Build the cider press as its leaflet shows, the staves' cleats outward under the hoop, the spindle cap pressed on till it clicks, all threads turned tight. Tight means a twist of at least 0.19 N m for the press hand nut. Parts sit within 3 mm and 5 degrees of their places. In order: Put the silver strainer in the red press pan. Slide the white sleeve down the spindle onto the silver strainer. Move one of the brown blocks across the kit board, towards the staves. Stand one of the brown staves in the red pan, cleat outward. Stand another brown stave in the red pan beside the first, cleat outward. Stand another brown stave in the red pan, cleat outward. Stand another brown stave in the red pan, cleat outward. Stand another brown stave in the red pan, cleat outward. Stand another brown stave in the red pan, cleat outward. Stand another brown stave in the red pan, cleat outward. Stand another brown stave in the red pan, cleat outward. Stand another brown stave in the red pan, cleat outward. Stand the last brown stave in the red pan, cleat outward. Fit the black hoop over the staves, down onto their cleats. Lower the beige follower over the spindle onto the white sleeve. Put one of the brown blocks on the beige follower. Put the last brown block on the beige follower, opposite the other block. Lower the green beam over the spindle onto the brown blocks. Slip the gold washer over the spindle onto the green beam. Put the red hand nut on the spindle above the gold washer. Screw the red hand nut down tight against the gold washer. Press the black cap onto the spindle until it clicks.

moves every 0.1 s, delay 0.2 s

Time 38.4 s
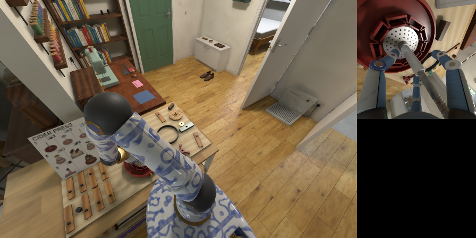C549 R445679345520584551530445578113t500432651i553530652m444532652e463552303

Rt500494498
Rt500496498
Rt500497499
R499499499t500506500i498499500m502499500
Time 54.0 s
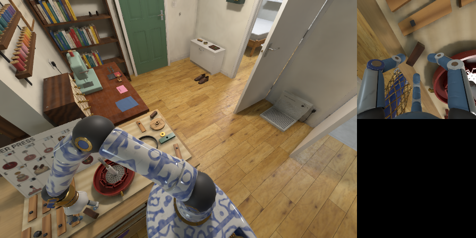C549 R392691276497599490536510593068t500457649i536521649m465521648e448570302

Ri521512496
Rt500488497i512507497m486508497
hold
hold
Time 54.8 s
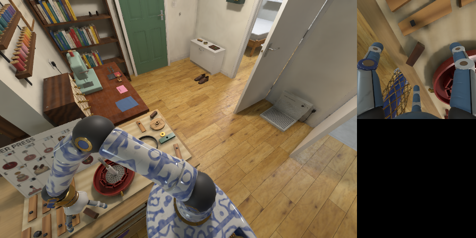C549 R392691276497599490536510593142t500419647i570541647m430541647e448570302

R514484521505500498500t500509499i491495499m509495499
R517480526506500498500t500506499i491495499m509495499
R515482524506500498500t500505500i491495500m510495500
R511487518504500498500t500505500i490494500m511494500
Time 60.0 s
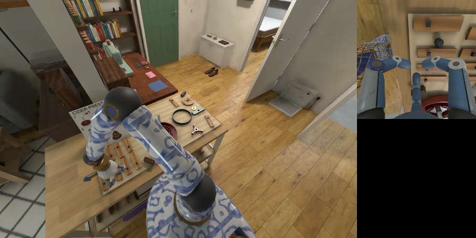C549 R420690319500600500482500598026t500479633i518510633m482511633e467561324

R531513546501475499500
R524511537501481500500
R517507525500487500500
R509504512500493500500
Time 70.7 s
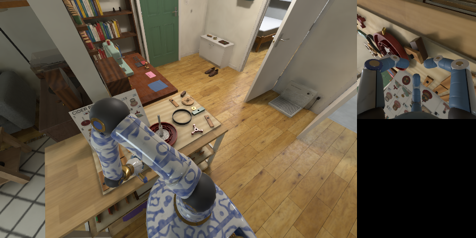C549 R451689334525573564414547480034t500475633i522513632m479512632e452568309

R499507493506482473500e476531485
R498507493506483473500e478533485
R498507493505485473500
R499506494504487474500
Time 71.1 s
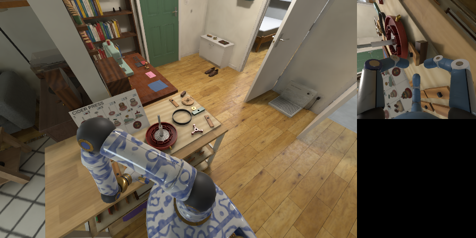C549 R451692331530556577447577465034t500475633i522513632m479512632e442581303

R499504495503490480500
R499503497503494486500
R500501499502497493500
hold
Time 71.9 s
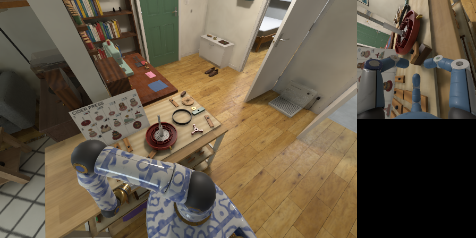C549 R450694329533539586486592464034t500475633i522513632m479512632e437591296

Rt500507500i497498501m503498501
Rt500505500i497498501m504498501
Ri497498501
Ri497498501m504498501
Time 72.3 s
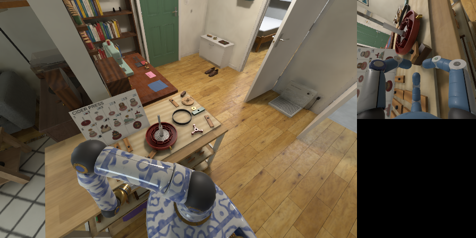C549 R450694329533539586486592464025t500481633i519511633m482510633e437591296

Rt500501501i497498501m504498501
Ri496498501
Rt500500501m501499502
Ri499499502m500500502
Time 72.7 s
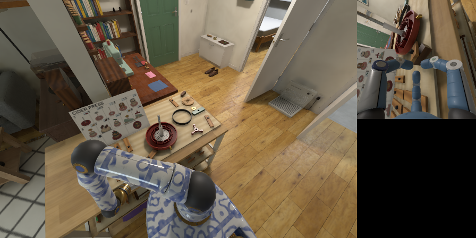C549 R450694329533539586486592464018t500484634i516509635m486508635e437591296

Rt500499501i500500502m499501502
Ri501501502m498501502
Ri502501502m498501502
R501500501t500499502i503502504m497502504
R502501507500501499500
R504503514500501498500i503502503m497502503
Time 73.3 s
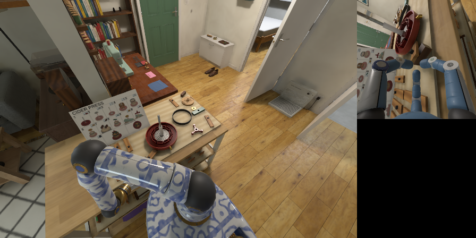C549 R450694329533539586486592464019t500483636i515509639m484509639e437591296

R506505517i503502503m497502503
R506506515i503502503m497502503
R504504509t500498502i503502503m497502503
Rt500495506i503502503m497502503
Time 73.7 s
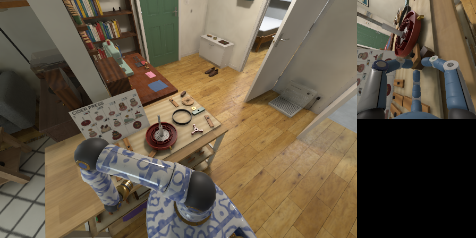C549 R452695335534538586487592464024t500483637i519511643m481511643e437592299

Rt500494507i503501502m497501502
Rt500493506
Rt500503504i494497501m506497501
Rt500506503i494497501m506497501
Rt500507502i494497501m506497501
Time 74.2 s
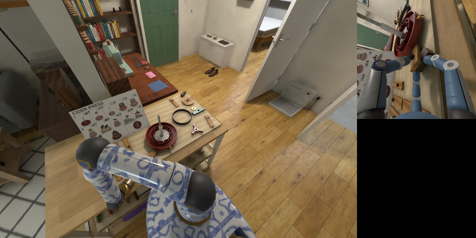C549 R453696336534538586487592464035t500475645i522513646m477513646e437593300

Rt500509500i493496500m507496500
hold
hold
Rt500505498i495496498m505496498
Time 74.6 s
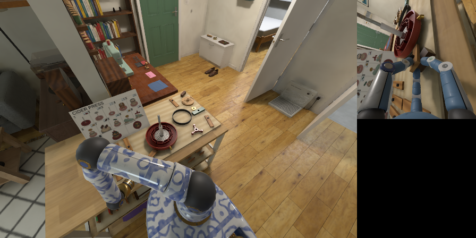C549 R453696336534538586487592464016t500486648i514509648m486509648e437593300

Rt500507496i494494497m506494497
Rt500509495i493492496m507493496
Rt500511494i493491495m507492495
Rt500512494i494491495m507491495
Rt500514493i495490495m506491495
hold
R500498499
R498491495
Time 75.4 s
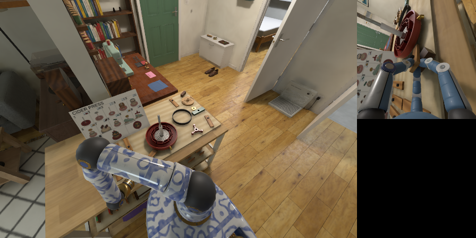C549 R453696336534538586487592464010t500487647i511507646m489507646e437593300

R496483490
R496472489
R497464492501501501500
R499468497501503505500e513469502
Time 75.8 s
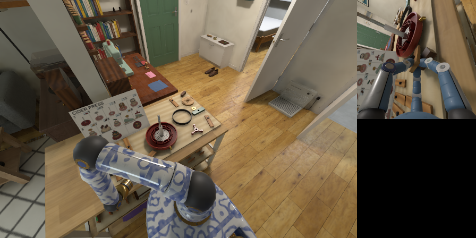C549 R451689333534538586487592464010t500486647i511507646m490507646e439586298

R501476501500505510500
R503483506500508517500
R504488510501511523500
R505489512501514526500
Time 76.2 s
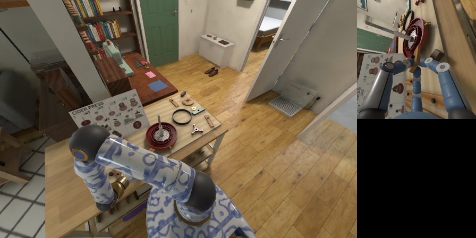C549 R452678333534543584471589465010t500486647i511507646m490507646e445573300

R506489513500516528500
R507489513499517528500
R507489513499518527500
R506488513499519527500
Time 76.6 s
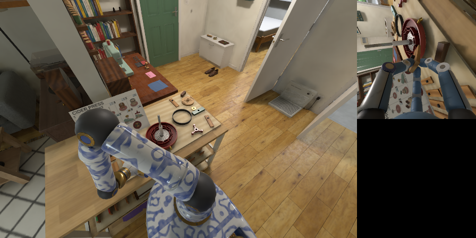C549 R454675337532554578436573475010t500486647i511507646m490507646e452565303

R506488513499520526500
R506489514499520525500
R506489514498521525500
R507489514498522524500
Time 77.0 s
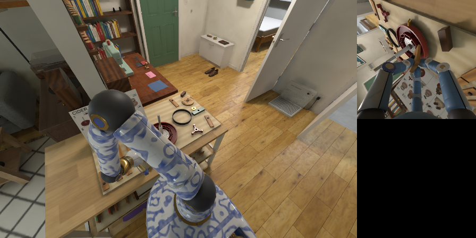C549 R456671342529567568409542497010t500486647i511507646m490507646e464553306

R507488513498523523500
R507488513497524522500
R507489514497525521500
R507489514496526520500
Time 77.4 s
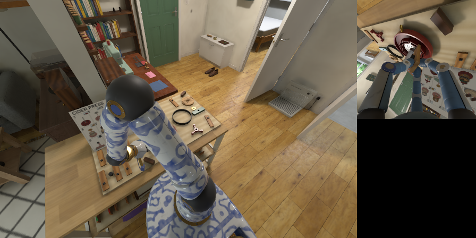C549 R459666348523579556405505532010t500486647i511507646m490507646e480543307

R506489514496526519500
R507489514496526518500
R507489514495527517500
R507489514495528516500
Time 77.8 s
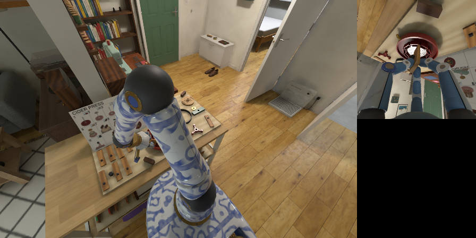C549 R462662353519588543426483566010t500486647i511507646m490507646e490538306

R507490514495529516500
R507490513494529514500
R507490513494529513500
R506491512494526511500
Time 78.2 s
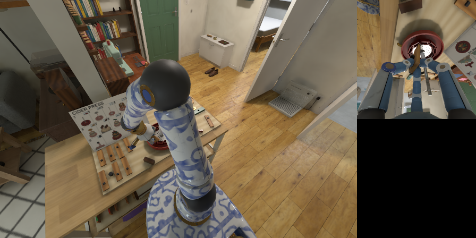C549 R465658359513595529465477591010t500486647i511507646m490507646e497536307

R505494510495523508500
R502503506500517504500
R499513503506511500500e491505507
R496520500509506497500e482507506
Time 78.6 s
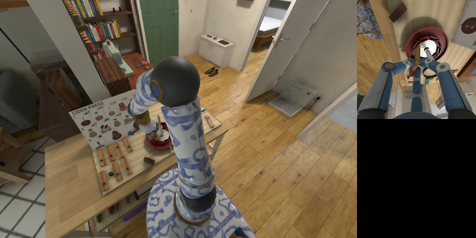C549 R466656362510597521500479598010t500486647i511507646m490507646e499536309

R496521498510503496500
R497513498507500497500
hold
R500500500
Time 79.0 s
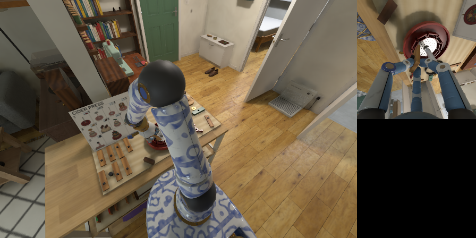C549 R465663363516594531505468595010t500486647i511507646m490507646e492539311

hold
hold
hold
hold
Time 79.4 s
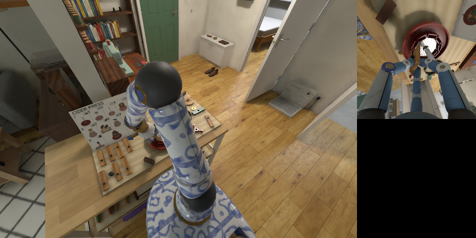C549 R465663363516594532504467594010t500486647i511507646m490507646e491539310

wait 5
R503507497502501499500
R505513495503502499500
R503512497502502499500
R501508501
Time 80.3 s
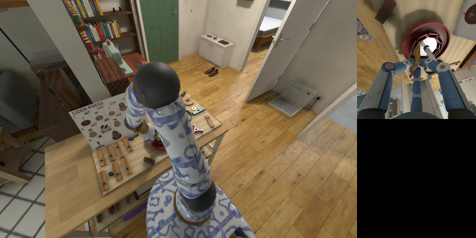C549 R466666362517593534505465594010t500486647i511507646m490507646e489540311

R500506502
R500505500
R500503498
R499502497
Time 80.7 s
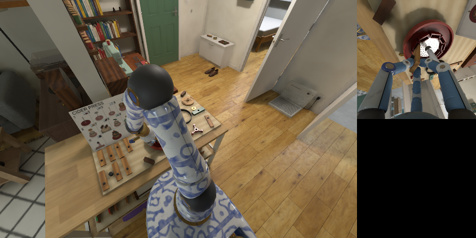C549 R466669362518592534506465593010t500486647i511507646m490507646e486542312

R497502497
R497501498
R500499505494499502500
R504496513487499504500
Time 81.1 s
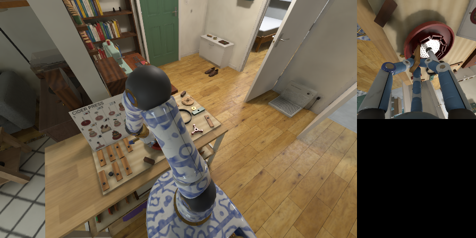C549 R466670361518592534506464593010t500486647i511507646m490507646e485542312

R509496520483498506500
R510497521482498508500
R509499520483499508500
R508500519484499507500
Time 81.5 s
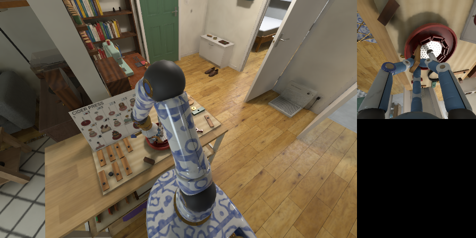C549 R467669366512598517506482598010t500486647i511507646m490507646e493543319

R507502515487499506500
R506502511491500504500
R503502505496500502500
R501500502499500501500
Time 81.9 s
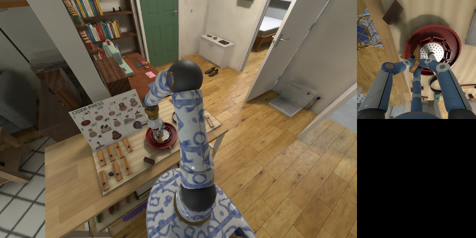C549 R470670372503600497505503600010t500486647i511507646m490507646e505548331

R500500500
hold
hold
R501502501
R501504502501500500500
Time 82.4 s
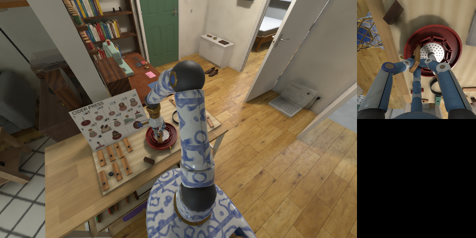C549 R470670373501600495505505600010t500486647i511507646m490507646e507550333

R501505502502500500500
R500505501503500500500
R500505501503500500500
R500505501503500500500
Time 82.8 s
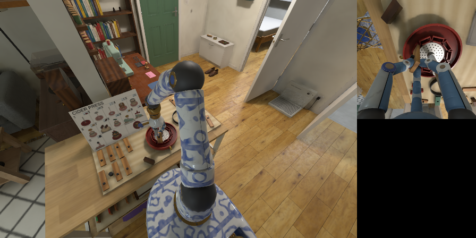C549 R471671373501600496505504600010t500486647i511507646m490507646e507550334

R500505500
R501504500
R500500500t500503499i502499501m497499501
Rt500504500i503499502m495498502
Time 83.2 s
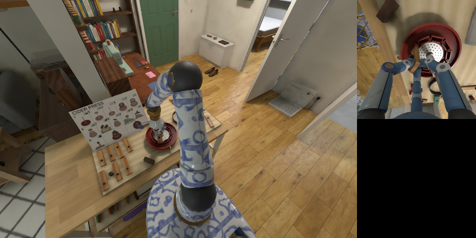C549 R471673374501600499505501600010t500487647i511507646m490507646e506550334

R500500500t500506500i504498502m493497503
Rt500508498i504497501m494495502
Rt500510496i502495499m496493500
Rt500511494i501493498m499492498
Rt500494498i505496500m494495500
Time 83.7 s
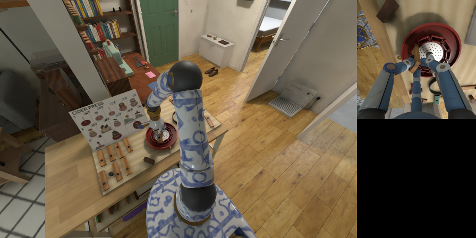C549 R471673374501600500505500600015t500487648i513509648m485509649e506550333

Ri506497500m492496500
Rt500494498i507499501m491498501
Rt500493497i504504501m496504501
R500500500499500500500t500491499i498504501m502507501
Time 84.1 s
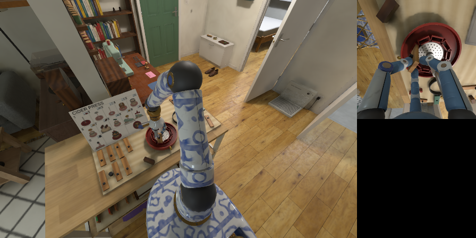C549 R471673374501600499505500600023t500481647i518506648m480505649e506550333

Rt500491501i496503499m504505499
Rt500496502m504502498
Rt500500502m502499498
Rt500502500i500500499
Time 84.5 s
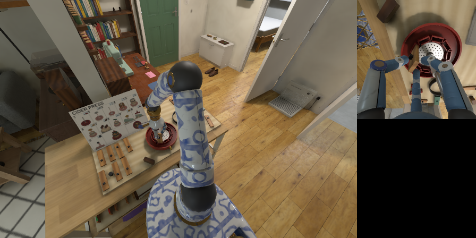C549 R471673374501600499505501600030t500471646i516510648m482511648e506550334

Rt500502500m500500499
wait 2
R500489500t500488495i502501486m484509494
R499479499t500492490m489506487
R495478494t500497487i503501489m493504487
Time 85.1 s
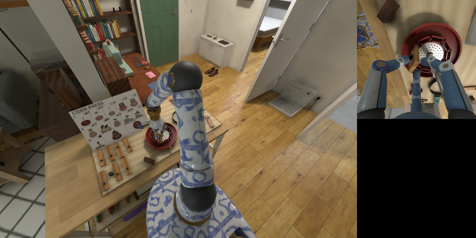C549 R471673374501600499505501600029t500473647i516510646m482511646e506550334

R488483488500499500500t500506491m502499492
R476492478500498500500t500506495m507496497
R466500469500498500500m505497499
R459512463500497500500t500504499m505497500
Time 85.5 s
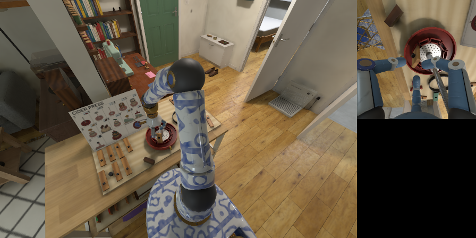C549 R467665370501600499504501600037t500470634i518510633m474515633e506546328

R457522461500497500500t500506500m504498500
R459530462500497501500t500502500i499500500m501500500
R461535463500497501500t500504498i495497497m504497497e464518505
R461537464500497501500t500502500i501500500m501499500e460522504
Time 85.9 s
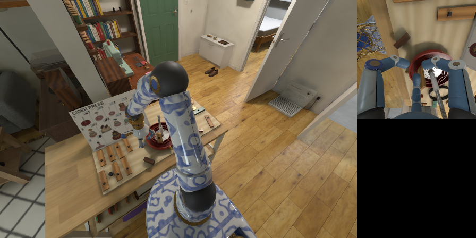C549 R448673353501600500500500600029t500476633i518510633m481511633e492548326

R461538464500497501500t500502500i498499499m503498499e457523499
R463536465500497501500t500505498i494497497m507496497e457524495
R466533468501497501500t500501501i502501501m499500501e460524492
R474525476501497501500t500500501e470519491
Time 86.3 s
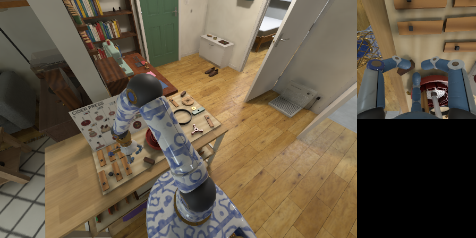C549 R434687340501600499496501600024t500478632i516509631m483510632e478555327

R482517483
R492508491i502501501
hold
R500500500
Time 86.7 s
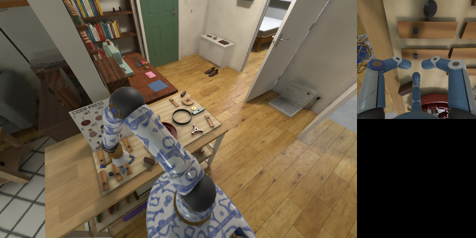C549 R424697331501600500493500600025t500480633i518510632m482510633e465564323

hold
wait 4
R499510499
R498521499499500501500
R499524499
